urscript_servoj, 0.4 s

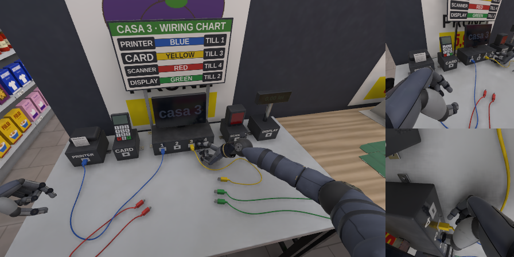R joints 43 41 -57 75 -90 35 -37, 670 -168 49, 68 73 -3, -8 3 -100, 17, tips 15 25 124, 15 70 126, 7 44 75, -10 40 66, -21 39 59. L joints -19 63 20 111 105 -55 2, 442 331 178, -3 -65 -76, -98 17 -11, 13, tips 14 -27 124, 15 -67 125, 7 -44 74, -10 -40 66, -21 -39 59. Torso joints 730. Base. Head -12 40. Camera 134 -18 631, 75 -16 -64, -21 -98 0
servoj([0.7454, 0.7074, -0.9944, 1.3092, -1.5727, 0.6163, -0.6450]) # right
rq_move(211) # right
set_thumb([0.015, 0.025, 0.124]) # right
set_index([0.015, 0.070, 0.126]) # right
set_middle([0.007, 0.044, 0.075]) # right
set_ring([-0.010, 0.040, 0.066]) # right
set_little([-0.021, 0.039, 0.059]) # right
servoj([-0.3252, 1.0991, 0.3525, 1.9367, 1.8324, -0.9561, 0.0305]) # left
rq_move(220) # left
set_thumb([0.014, -0.027, 0.124]) # left
set_index([0.015, -0.067, 0.125]) # left
set_middle([0.007, -0.044, 0.074]) # left
set_ring([-0.010, -0.040, 0.066]) # left
set_little([-0.021, -0.039, 0.059]) # left
set_torso([0.730])
set_base([0.000, 0.000, 0.0000])
set_head([-0.2135, 0.6936])

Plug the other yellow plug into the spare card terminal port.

servoj([0.7187, 0.8225, -0.9646, 1.4597, -1.5603, 0.6061, -0.8527]) # right
rq_move(212) # right
set_index([0.015, 0.069, 0.126]) # right
set_little([-0.021, 0.039, 0.060]) # right
servoj([-0.3246, 1.1000, 0.3516, 1.9375, 1.8315, -0.9553, 0.0319]) # left
set_index([0.015, -0.067, 0.126]) # left
set_middle([0.006, -0.044, 0.074]) # left
set_little([-0.022, -0.039, 0.059]) # left
